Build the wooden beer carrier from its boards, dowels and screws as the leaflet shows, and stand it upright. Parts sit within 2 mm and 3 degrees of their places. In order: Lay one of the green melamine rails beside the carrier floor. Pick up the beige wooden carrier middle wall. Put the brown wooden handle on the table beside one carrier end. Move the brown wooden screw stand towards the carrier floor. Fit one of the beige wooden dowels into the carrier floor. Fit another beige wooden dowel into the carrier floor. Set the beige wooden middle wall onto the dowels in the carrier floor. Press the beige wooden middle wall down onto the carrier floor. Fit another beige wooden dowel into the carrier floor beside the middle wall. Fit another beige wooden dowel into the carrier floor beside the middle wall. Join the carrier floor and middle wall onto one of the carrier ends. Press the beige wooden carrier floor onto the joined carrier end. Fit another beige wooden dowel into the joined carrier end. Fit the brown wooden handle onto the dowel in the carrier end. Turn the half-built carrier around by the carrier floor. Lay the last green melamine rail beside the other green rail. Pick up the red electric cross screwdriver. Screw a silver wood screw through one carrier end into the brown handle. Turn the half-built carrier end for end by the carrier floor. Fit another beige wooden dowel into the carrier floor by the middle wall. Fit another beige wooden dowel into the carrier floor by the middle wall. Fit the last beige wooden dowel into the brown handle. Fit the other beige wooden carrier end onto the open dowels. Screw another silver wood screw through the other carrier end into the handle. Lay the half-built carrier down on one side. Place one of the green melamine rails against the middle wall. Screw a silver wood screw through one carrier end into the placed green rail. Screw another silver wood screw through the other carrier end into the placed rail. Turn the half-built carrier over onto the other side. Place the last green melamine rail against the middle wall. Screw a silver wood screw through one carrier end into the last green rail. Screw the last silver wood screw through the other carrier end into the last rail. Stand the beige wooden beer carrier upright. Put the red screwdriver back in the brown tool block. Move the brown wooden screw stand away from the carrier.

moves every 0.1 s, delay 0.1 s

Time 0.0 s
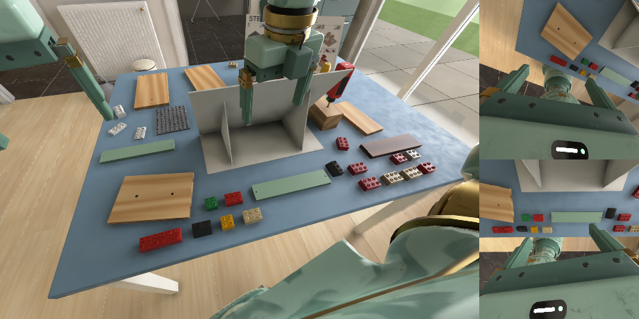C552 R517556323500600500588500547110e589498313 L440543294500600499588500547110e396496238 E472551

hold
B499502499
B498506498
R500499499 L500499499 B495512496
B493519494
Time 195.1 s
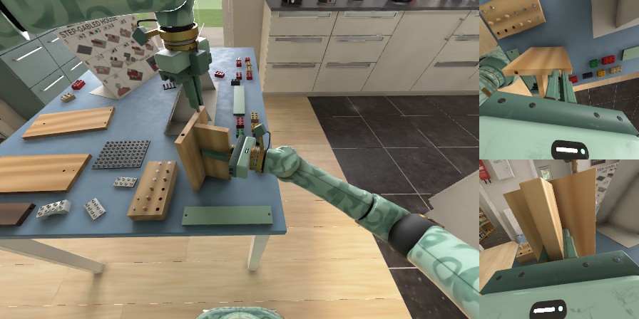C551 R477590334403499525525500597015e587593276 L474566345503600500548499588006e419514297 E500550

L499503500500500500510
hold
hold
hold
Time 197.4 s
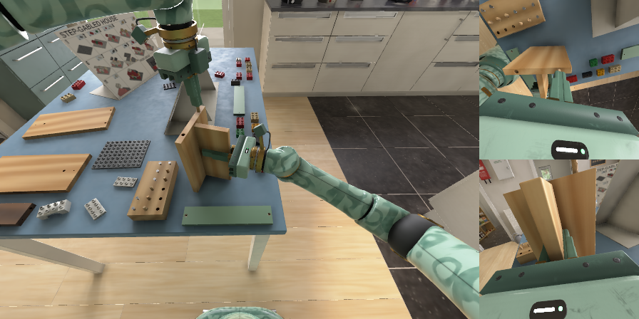C551 R477590334403499525525500597015e587594276 L475565345504600500548498588000e418514297 E500550

L499520500
L499522500
L499522500
hold
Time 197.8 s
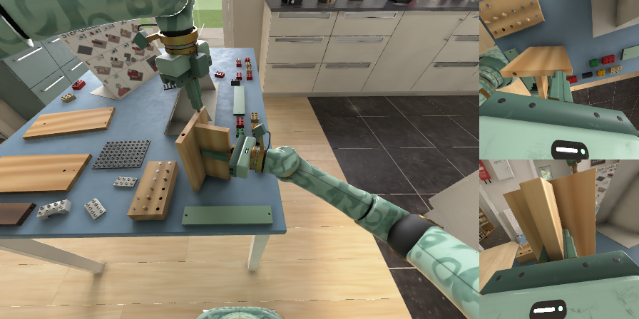C550 R476590334403499525525500597015e587594276 L474567346505600501548497588000e418516298 E500550

hold
hold
L499523500
L499524500
L499517500
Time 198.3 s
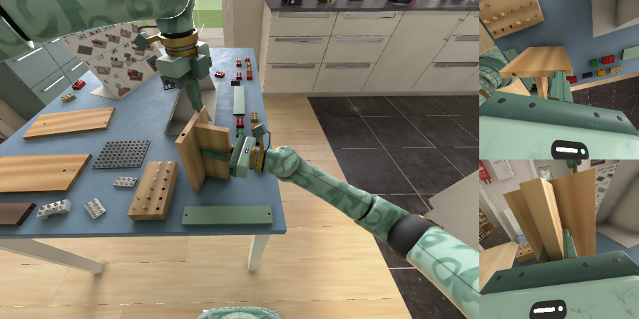C550 R477590334403499525525500597015e587594276 L475568346505600501548497588000e417516298 E500550

L499510500
L499509500
hold
hold
L500513500
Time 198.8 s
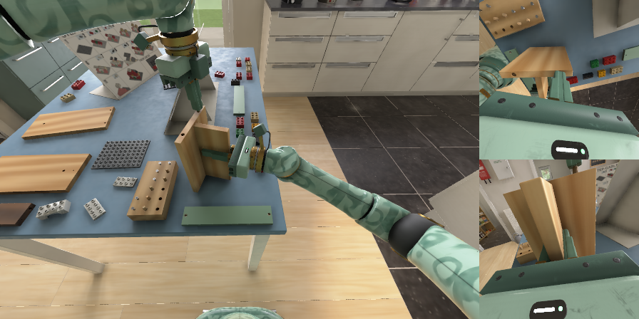C551 R476590334403499525525500597015e587593276 L474568345504600500548498588000e418516298 E500550

L500517500
L499517500
hold
hold
L499522500
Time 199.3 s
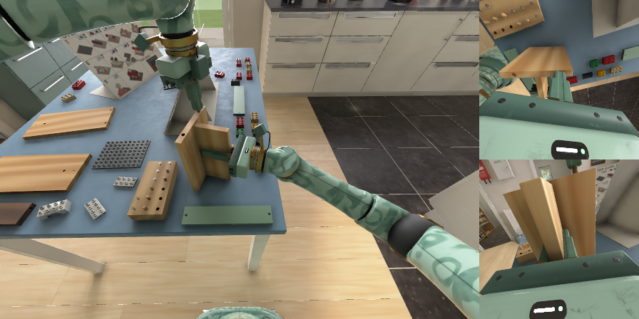C550 R476590334403499525525500597015e587594276 L474568346505600501548497588000e418516298 E500550

L499524500
L499519500
R499501502500500500500 L499501502500500500510
L500501502500500500505
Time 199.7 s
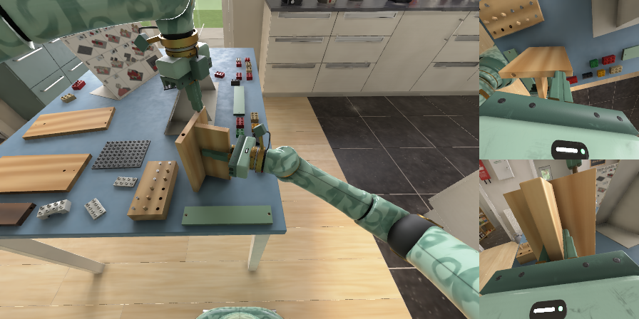C550 R476590334403499525525500597015e587594276 L474568346505600501548497588000e417516298 E500550

hold
R500501499
hold
L500502500
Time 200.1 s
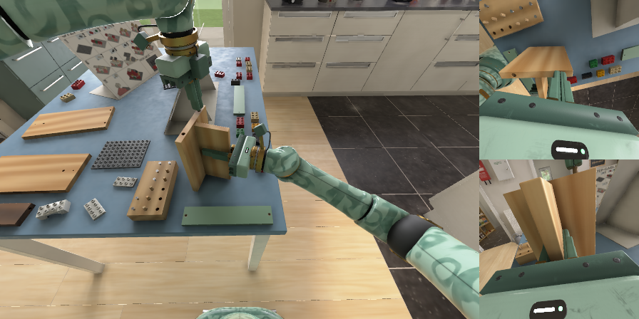C551 R477590334403499526526500597015e587594275 L475568345505600501548497588000e418516297 E500550

L500501500
L499492499
L498482498
L489488490500503500500
L478507480500506501500
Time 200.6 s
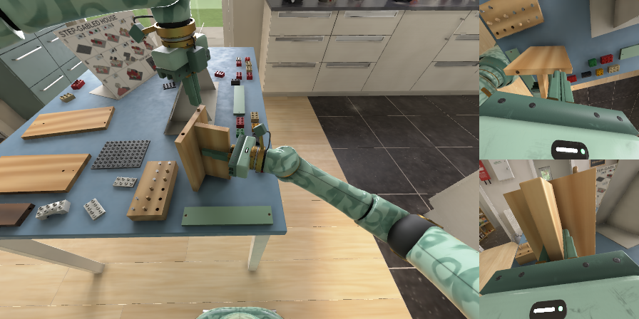C551 R476590334403498526526500597015e586594275 L473564344505600501549497587000e415513296 E500550

L470523476500508501500
L469531474499508501500
L470534474499508501500
L471534474499508502500
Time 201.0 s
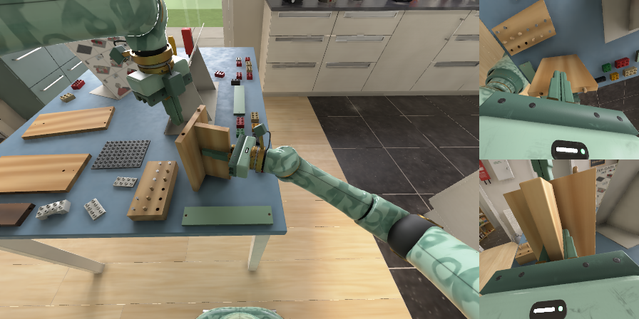C551 R477590334403499526526500597015e587594275 L462574335503600501557497582000e404518292 E500550

L470534474499508502500
L471534475499508501500
L476537479499507501500
L484540485499505501500
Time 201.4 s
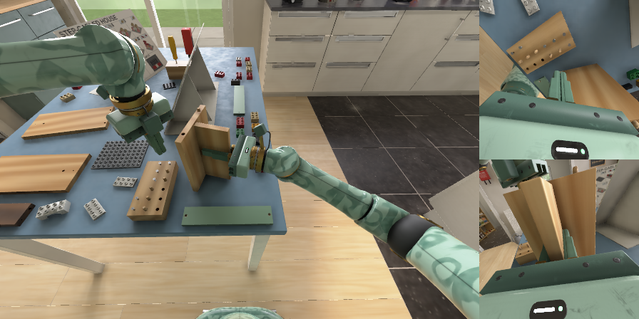C551 R477590334403499526526500597015e587594275 L449590323502600500568499574000e388529284 E500550

L491537492
L496529497
L500517499
L501507499
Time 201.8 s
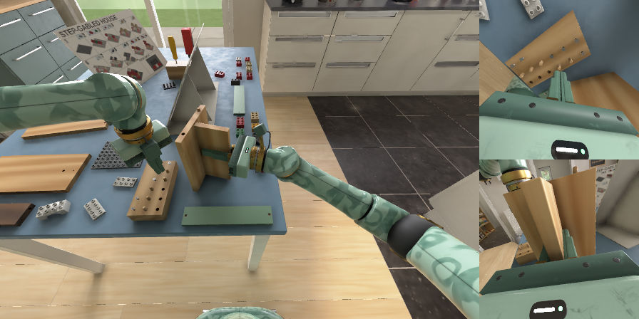C551 R477590334403499526526500597015e587594275 L446602321501600499569500572000e386535282 E500550

hold
hold
L500499500500500500522
hold
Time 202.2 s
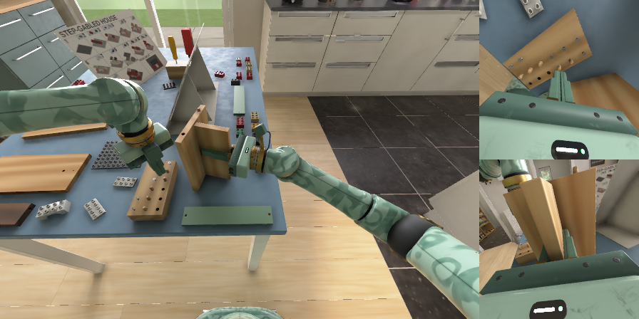C551 R477590334403499526526500597015e587594275 L446603321501600499569500572006e386536283 E500550

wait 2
L500500500
L500509500
L500519500
L499523499
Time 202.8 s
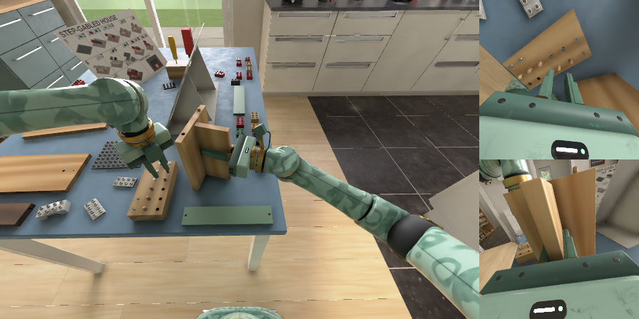C551 R477590334403499526526500597015e587594275 L446605321501600499569500572022e387538283 E500550

L500520499
L500513499
L500505500
hold
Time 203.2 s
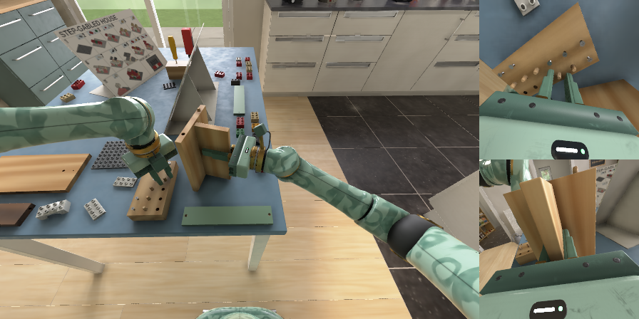C551 R477590334403499526526500597015e587594275 L447612321501600499569500572022e387541283 E500550

hold
L500500499500500500478
hold
hold
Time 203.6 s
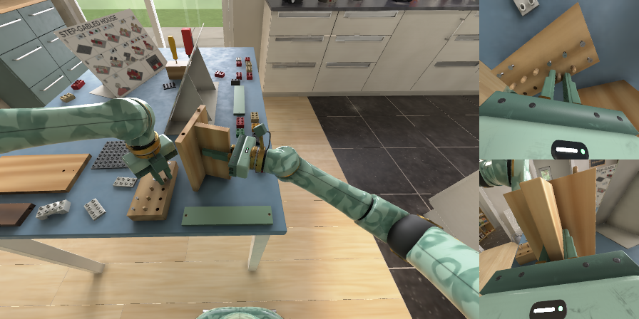C551 R477590334403499526526500597015e587594275 L446613321501600499569500572007e387541283 E500550

L500500500
hold
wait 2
L500488500
L500476500
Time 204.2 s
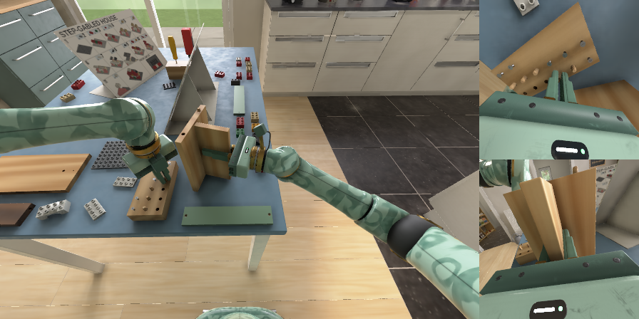C551 R477590334403499526526500597015e587594275 L446612321501600499569500572006e387541283 E500550

L503464500
L506458500500501500500
L511453500500502500500
L516452500500503501500
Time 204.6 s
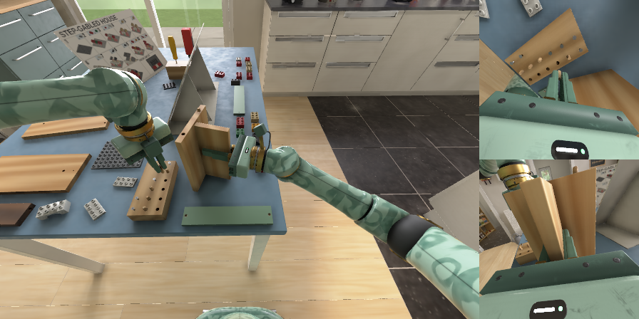C551 R477590334403498526526500597015e587594275 L449594321501600500570499571006e387531283 E500550

L519453501499503501500
L522454502499503500500
L524454502500504500500
L526455502500505500500e523475509
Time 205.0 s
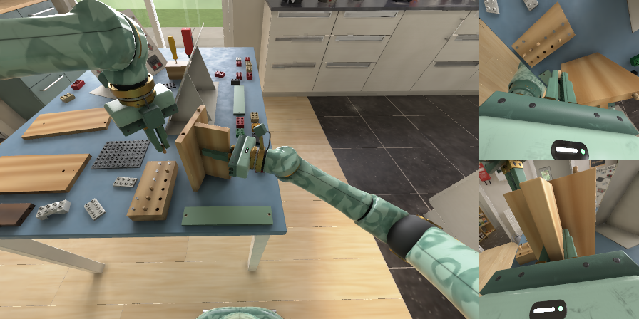C551 R477590334403498525525500597015e587594275 L458574322501600499573500568006e395518287 E500550

L528459502500505500500
L526466502500504500500
L518488501
L508510501500501500500
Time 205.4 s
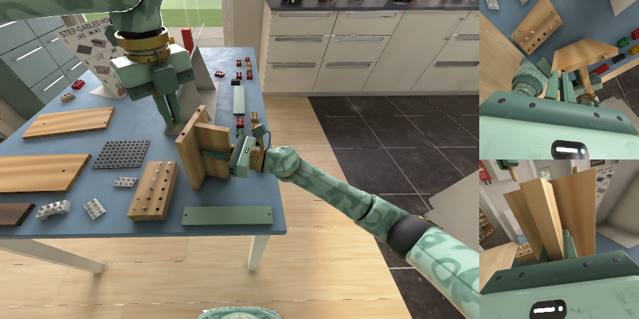C551 R476590334403498525525500597015e587594275 L467561323500600499577500564006e403511289 E500550

L501514500
L500506500
hold
hold
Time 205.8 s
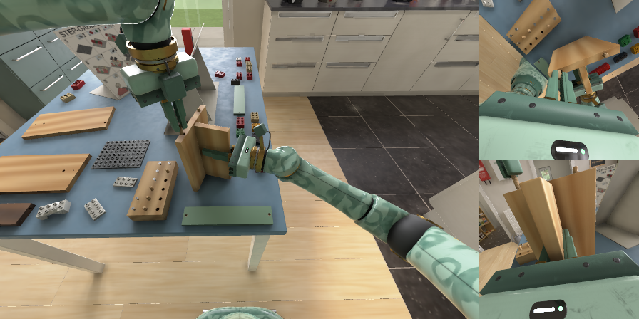C551 R477590334403498526526500597015e587594275 L469565323500600499577500563006e404513291 E500550

L501498500
L503497500500500499500
L503500500
L501504500
L499506500
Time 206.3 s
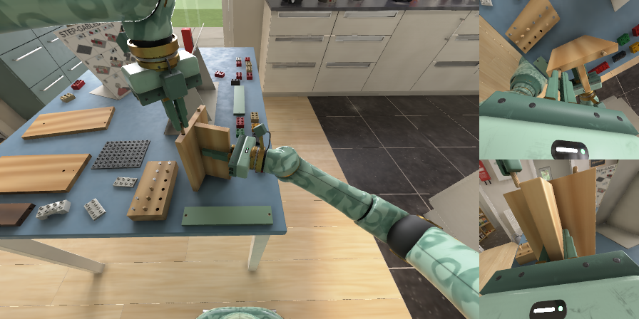C551 R477590334403498526526500597015e587594275 L469565324501600499577500563006e405512291 E500550

L499506499
hold
hold
L499506500
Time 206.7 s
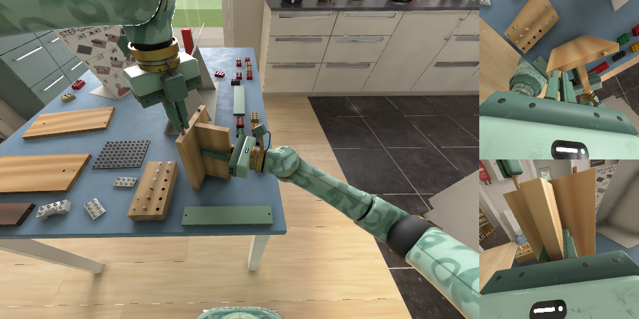C551 R477590334403498526526500597015e587594275 L469565324502600500577499563006e404513291 E500550

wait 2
L500503500
L499501500
L499498500
L499496500
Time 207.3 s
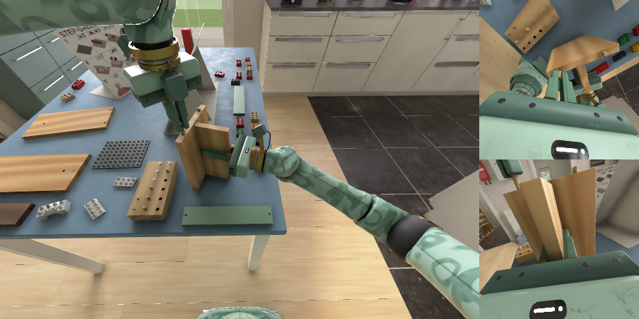C551 R476590334403498526526500597015e587594275 L469565324501600499577500563006e405513291 E500550

L500496499
hold
hold
L500499500
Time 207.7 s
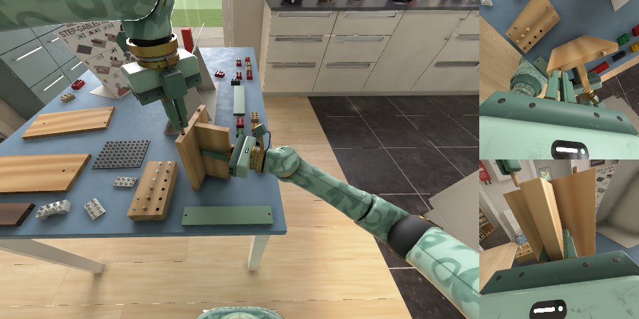C551 R477590334403499526526500597015e587594275 L469564323501600499577500563006e405512291 E500550

hold
L499498500
L499497500
L499500500
L500504500
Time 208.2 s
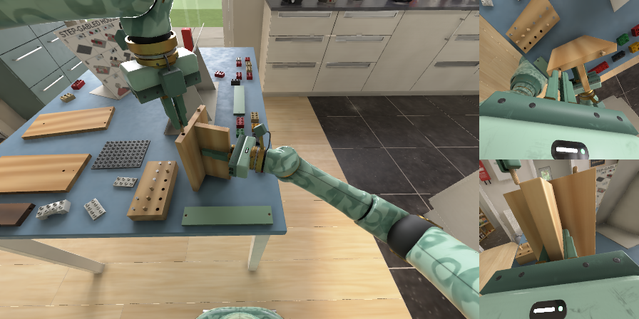C551 R477590334403499526526500597015e587594275 L469564324501600499577500563006e405512291 E500550

L500506500
L500505499
L500503499
hold
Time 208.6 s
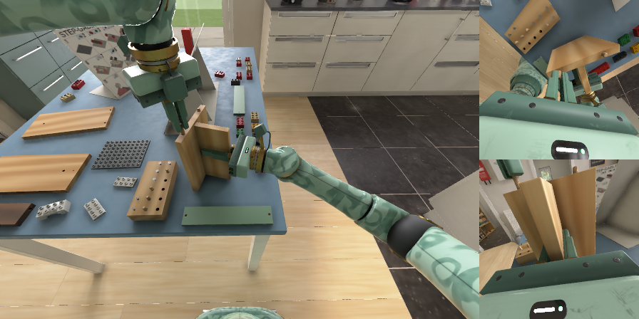C551 R477590334403499526526500597015e587594275 L469566324501600499577500563006e405513291 E500550

hold
hold
L500499500500500500510
hold
hold
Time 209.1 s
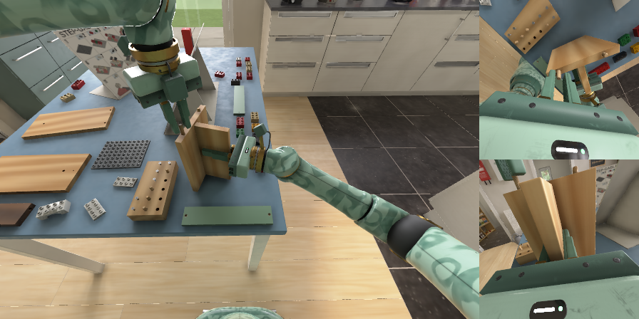C551 R477590334403498526526500597015e587594275 L469566324501600499577500563016e405513291 E500550

hold
L500497499
L500493499
L500492500
L500495500
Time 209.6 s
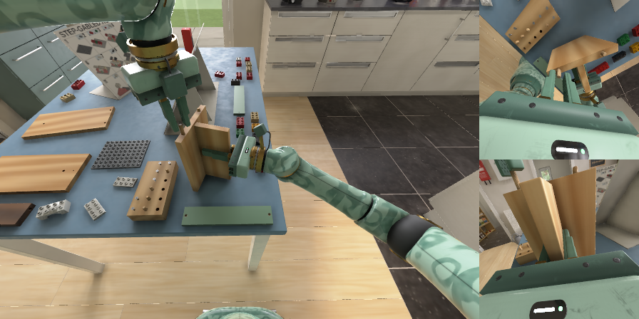C551 R477590334403498526526500597015e587594275 L469564324501600499577500563016e405512290 E500550

hold
hold
L499500499500500500484
hold
hold
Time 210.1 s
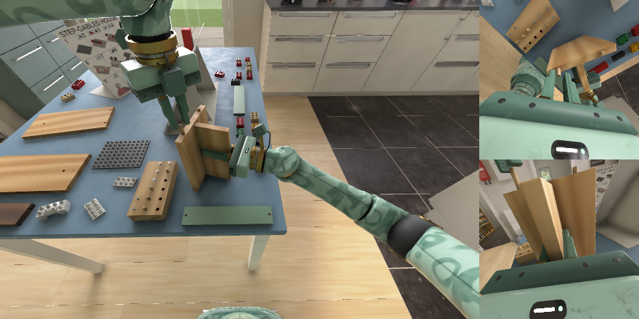C551 R477590334403498526526500597015e587594275 L469563324501600499577500563010e405511290 E500550

L500499500
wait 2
L500500500
L500507500
L500514500
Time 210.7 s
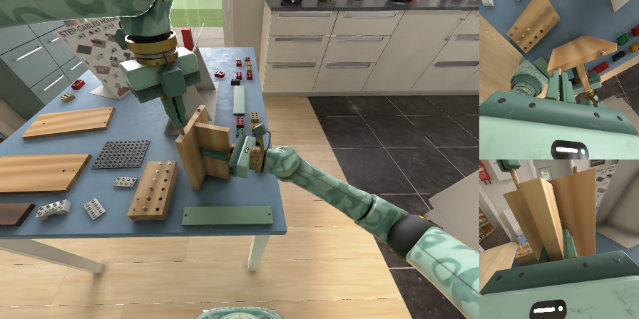C551 R477590334403499526526500597015e587594275 L469564324501600499577500563004e405511290 E500550

L500517500
L500518500
L499519500500500501500
L499521500
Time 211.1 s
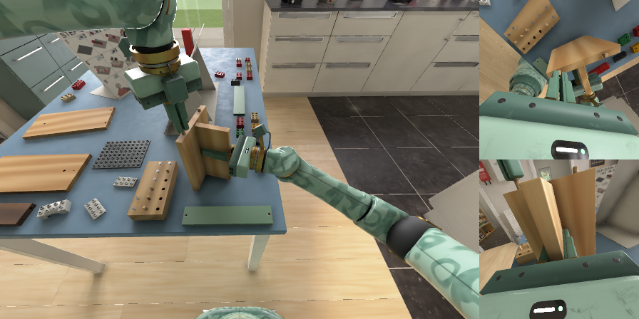C551 R477590334403498526526500597015e586595275 L469567324501600500577499563004e405514292 E500550

L499520500
hold
Le499513504
hold
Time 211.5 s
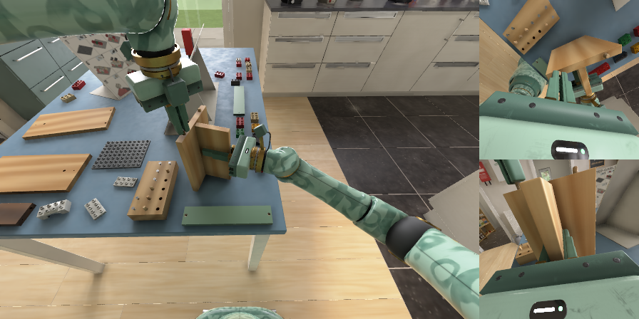C550 R477590335403498526526500597015e586595275 L469568324501600500578499563004e404514292 E500550

hold
L499510501499500500512
L499502500
L501492500
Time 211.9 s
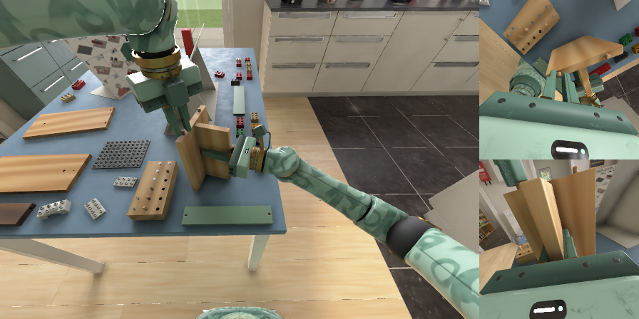C551 R476590334403498526526500597015e586594275 L469569324501600499578500563016e404515292 E500550

L501482499501500500500
L501487499
hold
hold
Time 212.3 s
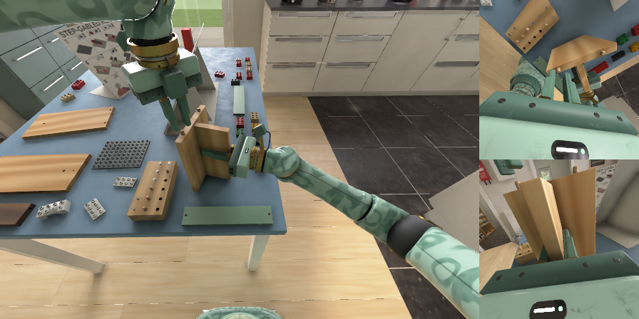C551 R477590334403499526526500597015e587594275 L470564324501600500578500563016e405512291 E500550

hold
L500500500500500500484
hold
hold
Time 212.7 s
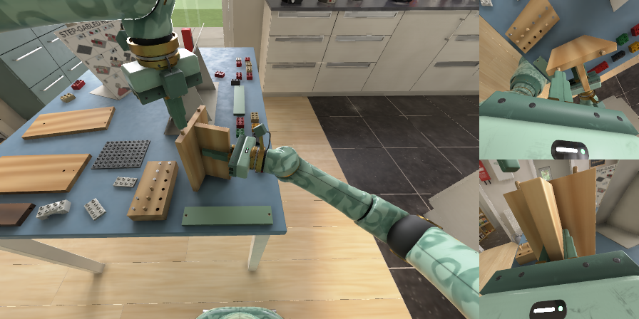C551 R477590334403499526526500597015e587594275 L470564324501600499578500563000e405512291 E500550

hold
L500500499
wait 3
L500503500
L500507500
L500511500
L500513500
